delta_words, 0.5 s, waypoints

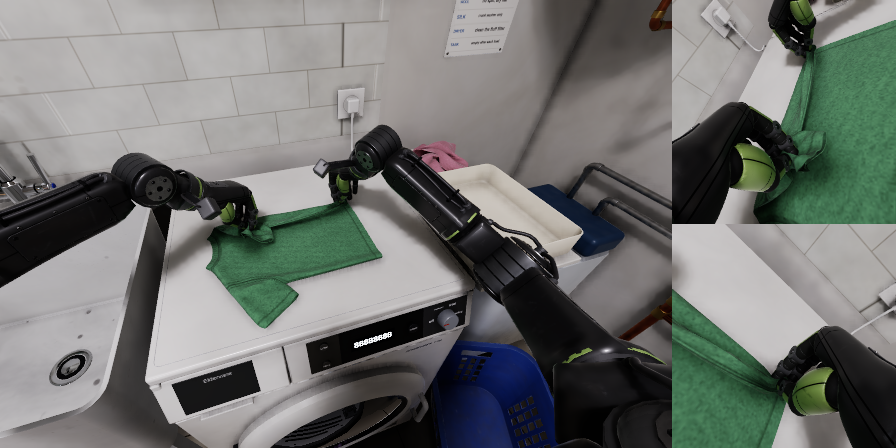R 11 434 567, -3 100 5, -43 -6 90, 0, tips 13 49 120, 21 56 125, 3 58 126, -13 50 122, -28 52 109. L -192 416 452, 6 99 10, -54 12 -83, 0, tips 13 -50 120, 24 -56 125, 4 -57 126, -13 -50 122, -28 -52 109. Base. Head -18 42. Camera 1316, 0 67 74, 100 0 0

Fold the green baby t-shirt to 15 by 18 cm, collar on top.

R right 2 down 4 near 5 cw 1t508528483i499478489m502487494l500500500 L right 7 down 14 near 21 tipnear 2 cw 3 tipleft 1t507473483i495521490m501513494r500499500l500500500 B500500500
